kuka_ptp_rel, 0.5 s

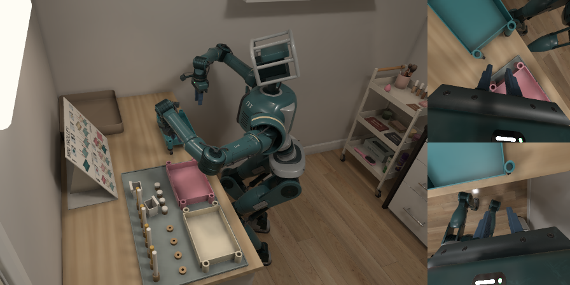R joints 108 40 -84 115 -71 99 49, 372 -127 152, 1 0 -100, 48 -88 0, 34. L joints 101 53 -85 99 -60 94 -64, 425 194 141, -17 -33 -93, -91 42 1, 28. Torso joints 250. Base. Camera 200 1363 1049, 4 -79 -61, -99 -10 7

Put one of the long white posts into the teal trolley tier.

R: PTP_REL {A1 -0.10, A2 0.01, A3 -0.07, A4 0.09, A5 -0.12, A6 -0.10, A7 0.04}
L: PTP_REL {A1 5.62, A2 15.01, A3 -1.95, A4 0.94, A5 -7.43, A6 -4.01, A7 31.09}
SET_torso({t1 1.1})
